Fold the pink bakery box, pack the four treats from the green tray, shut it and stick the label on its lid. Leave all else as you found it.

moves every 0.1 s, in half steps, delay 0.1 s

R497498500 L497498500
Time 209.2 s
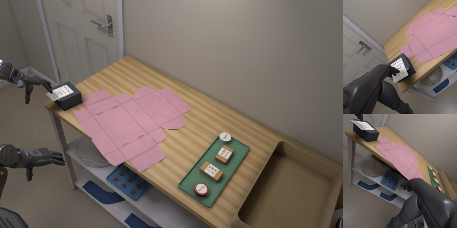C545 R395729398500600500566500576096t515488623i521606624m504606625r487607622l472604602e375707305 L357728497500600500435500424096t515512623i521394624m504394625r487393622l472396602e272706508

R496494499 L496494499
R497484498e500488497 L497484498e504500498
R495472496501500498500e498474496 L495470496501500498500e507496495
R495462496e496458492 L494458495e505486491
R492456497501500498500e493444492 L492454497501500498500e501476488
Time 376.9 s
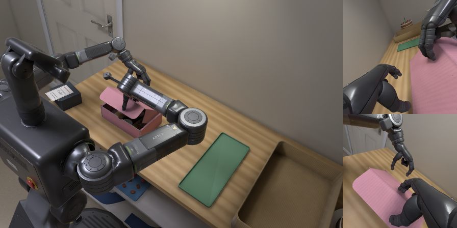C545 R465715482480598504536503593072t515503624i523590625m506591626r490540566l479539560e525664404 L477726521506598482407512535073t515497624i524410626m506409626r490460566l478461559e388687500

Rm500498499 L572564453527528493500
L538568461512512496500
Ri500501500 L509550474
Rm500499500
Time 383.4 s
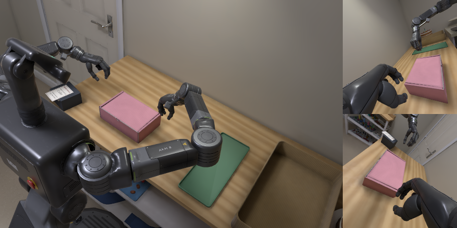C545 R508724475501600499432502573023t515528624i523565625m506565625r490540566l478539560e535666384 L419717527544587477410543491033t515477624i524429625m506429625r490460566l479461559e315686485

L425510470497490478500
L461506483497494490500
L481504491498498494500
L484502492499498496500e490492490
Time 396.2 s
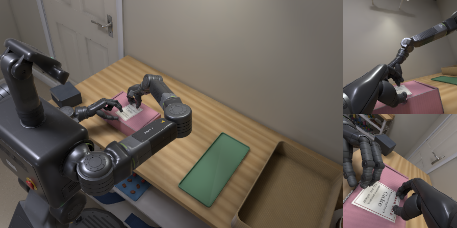C545 R470735502501600500432500573022t515529624i524565625m506566625r490540566l479539560e515671416 L451731478587550504460574446026t515474624i523433625m507433625r490460566l479461560e322722466

L476496463
Rt500499500i500501500 L485498476
Rt500498500 L496498491
Ri500503501m501499501
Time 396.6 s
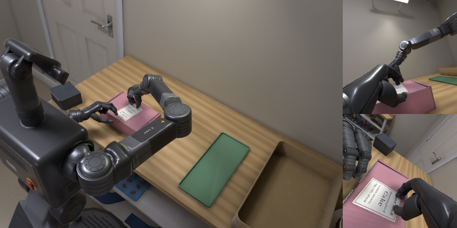C545 R470735502501600500432501573021t515529624i524564625m506566625r490540566l479539560e515671416 L447730473587550504460574446026t515474624i523433625m507433625r490460566l479461560e319721464

hold
Rt501498501i500502501
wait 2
Ri501503501m500501501 L506500501
Rt501497501
hold
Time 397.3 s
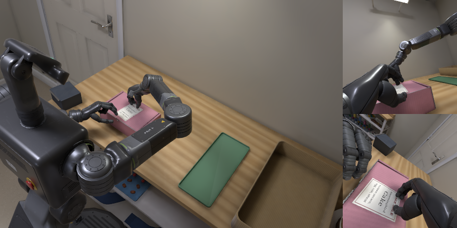C545 R470735502501600500432501573021t515529624i524564625m507565625r490540566l479539560e515671416 L448730473587550504460574446026t515474624i523433625m507433625r490460566l479461560e319721464

L502500499
hold
Rt501496500i500504500m499501501
R503506493i500504500 L487492524498504501500
R503488493i501504501 L464482563495510506500
R494482482 L451478586491516509500e452426522
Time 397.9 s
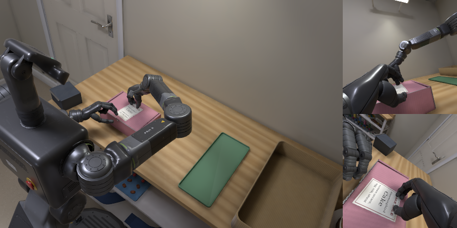C545 R470735502501600499432501573025t515526624i524567625m506566625r490540566l479539560e515670416 L446730476587550502459574447026t515474624i523433625m507433625r490460566l479461560e316716466

R478482466t500501500i500499500 L457482587489520513500e464458498
R465490451500502500500t499502500i499497500 L464490580486522515500
R470506455m500499499 L460490585484524519500
R482524471i500498500e502496499 L449488598483528522500
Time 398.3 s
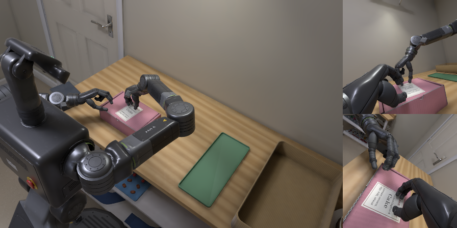C545 R465733496501600499432502573025t515527624i524567626m506566626r490540566l479539560e518666413 L438727492581557486445565448026t515474624i523433625m507433625r490460566l479461560e312713465

R495528489t500501500 L440480602485530528500
L435472598489530533500
R500500497 L431466596494530536500
R499484491i500503500m501501501 L430466591495528538500
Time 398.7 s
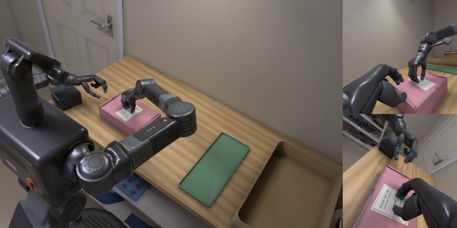C545 R464736494501600499432501574022t515527625i523564625m506565625r490540566l479539560e518666413 L425724511564569466425548455026t515474624i523433625m507433625r490460566l479461560e315706474

R485478472m501501501 L448472564496520530500
R465480447 L474484529
R461502445i501500500e504472492
R476522463i500499500 L500498493
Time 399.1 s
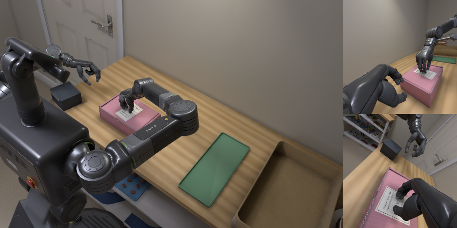C545 R459733488501600499432502573024t515528624i523567625m507566626r490540566l479539560e520661411 L416720523548577458413534463026t515474624i523433625m507433625r490460566l479461560e318701481

R494526487
R499516498
R502510499
Rm500502501
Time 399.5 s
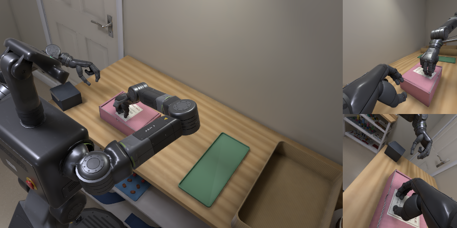C545 R457736485501600499432501573022t515527624i524565625m507564625r490540566l479539560e519661411 L416720522548577458413534463026t515474624i523433625m507433625r490460566l479461560e318701481

Ri500501501
Rt500501500m499503501
Ri500502501
Rm500503501
Rm500503501
L500498497
Ri501503501
Rm501503502
Rm501504502
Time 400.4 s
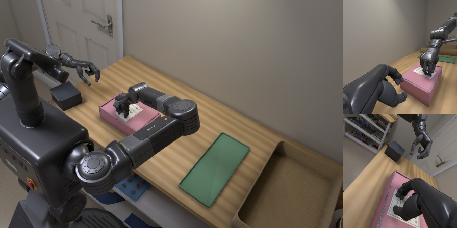C545 R457736485501600499432501574022t515528625i524564625m506565625r490540566l479539560e519661411 L416720522548577458413534463026t515474624i523433625m507433625r490460566l479461560e318701480

Ri501504501
hold
R504502495t500497499i500508500m500507501
R504476495t500491499i500515500m500514501
R510448490t500485500i500522499m500522500
R531428478503506500500t500483500i500517499m500519499e522454462 L500496497
R555432456504512502500i500508500m500509500
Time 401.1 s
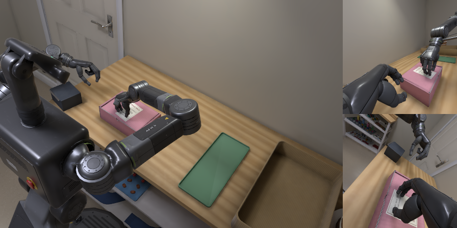C545 R458730485501600499432502574050t515518624i524582625m506582626r490540566l479539560e522657407 L416720522548577458413534463026t515474624i523433625m507433625r490460566l479461560e318701480

R578446437505518504500t500493500i500501500m500501500
R590458426505520504500m500497500
R596466422505522504500e551484382
R596466422504522502500i500499500m500499500e542486379
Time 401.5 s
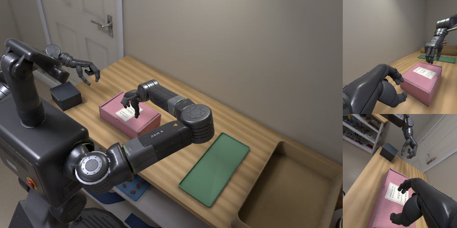C545 R473720473499600503442497581063t515508624i524586625m506586625r490540566l479539560e532652387 L416720522548577458414534463026t515474624i523433625m507433625r490460566l479461560e318701480

R595466423502522503500e534492375
R595468423505522504500e526504371
R595468423505522504500
R583472431505520504500
